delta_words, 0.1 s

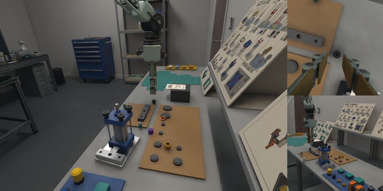R 35 348 846, -1 100 -2, 12 2 99, 39. Camera 1248, -2 42 91, 100 5 0

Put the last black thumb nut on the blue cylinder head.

R right 2 down 1 away 5 tipaway 1 ccw 2 tipright 1
